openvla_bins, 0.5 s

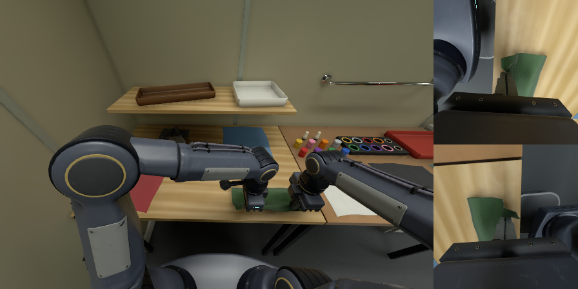R 275 215 514, 0 74 67, 1 67 -74, 2. L 109 215 512, 0 74 67, 0 -67 74, 2. Base. Head 0 42. Camera 549, 0 -74 -67

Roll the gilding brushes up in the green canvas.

128 103 121 128 128 128 7 128 104 121 128 128 128 7 128 128 128 128 128
